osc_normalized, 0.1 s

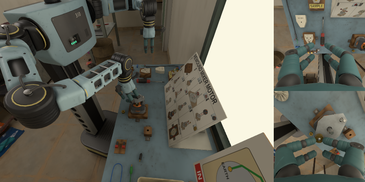R 387 -96 134, 0 0 -100, 91 -43 0, 13, tips 18 -15 109, 19 14 109, -19 15 109, -19 -15 109. L 403 229 251, 0 0 -100, 25 -97 0, 25, tips 19 21 131, 19 -21 131, -19 -21 131, -19 21 131. Base. Camera 611 -478 619, -29 65 -70, 94 34 -7

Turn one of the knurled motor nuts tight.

[-0.012, 0.007, -0.015, -0.001, -0.001, -0.154, 0.77, 0.000, 0.000, 0.000, 0.000, 0.000, 0.000, 0.000, 0.000, 0.000, 0.000, 0.000, 0.000, 0.000, 0.000, 0.000, 0.000, 0.000, 0.000, 0.55, 0.000, 0.000, 0.000, 0.000, 0.000, 0.000, 0.000, 0.000, 0.000, 0.000, 0.000, 0.000, 0.000, 0.000, 0.000]
